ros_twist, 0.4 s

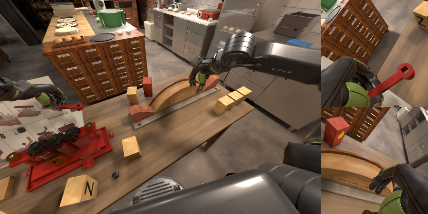R 440 -265 1007, 0 0 -100, 100 0 0, 38, tips 15 20 125, 24 73 125, 7 73 125, -10 40 66, -22 39 59. L 475 317 985, -1 1 -100, -97 22 1, 11, tips 16 -38 123, 22 -64 125, 4 -63 123, -13 -71 122, -27 -73 109. Base. Camera 97 -18 1317, 64 -15 -75, -23 -97 0

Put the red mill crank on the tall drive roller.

right_twist: {linear: {x: 0.000, y: 0.000, z: 0.000}, angular: {x: 0.00, y: 0.00, z: 0.00}}
right_gripper: {position: 0.038}
right_thumb: {thumb_x: 0.000, thumb_y: 0.000, thumb_z: 0.000}
right_index: {index_x: 0.000, index_y: 0.000, index_z: 0.000}
right_middle: {middle_x: 0.000, middle_y: 0.000, middle_z: 0.000}
right_ring: {ring_x: 0.000, ring_y: 0.000, ring_z: 0.000}
right_little: {little_x: 0.000, little_y: 0.000, little_z: 0.000}
left_twist: {linear: {x: -0.032, y: 0.027, z: 0.010}, angular: {x: 0.00, y: 0.02, z: -0.70}}
left_gripper: {position: 0.000}
left_thumb: {thumb_x: 0.000, thumb_y: 0.000, thumb_z: 0.000}
left_index: {index_x: 0.000, index_y: 0.000, index_z: 0.000}
left_middle: {middle_x: 0.000, middle_y: 0.000, middle_z: 0.000}
left_ring: {ring_x: 0.000, ring_y: 0.000, ring_z: 0.000}
left_little: {little_x: 0.000, little_y: 0.000, little_z: 0.000}
cmd_vel: {linear: {x: 0.000, y: 0.000}, angular: {z: 0.000}}
